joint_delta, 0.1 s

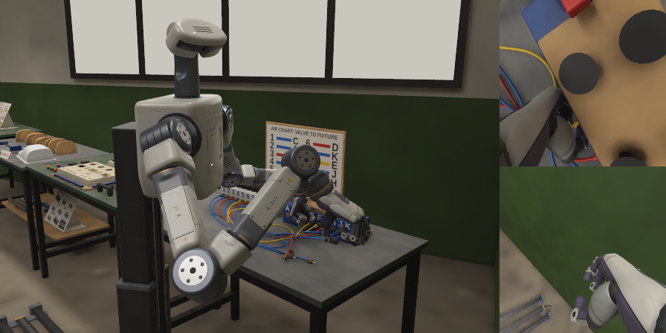R joints 27 38 -14 127 34 -103 32, 499 -259 317, 0 0 -100, 100 0 0, 16, tips 17 25 106, 17 69 108, 6 44 74, -10 41 66, -22 40 60. L joints -7 44 27 66 52 -81 119, 370 632 33, 64 -33 -69, 65 -25 72, 0, tips 13 -36 105, 19 -58 108, 7 -45 63, -10 -42 56, -22 -42 51. Torso joints 885. Base. Camera 478 -1259 728, -19 96 -22, 98 20 0

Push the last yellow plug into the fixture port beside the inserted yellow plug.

R505497495495497500500501t500499500i499500500m500500500r500500499l500500500 L536524427504428479556499t508477484i506526479m500500500r499499499l500500500 B500500500
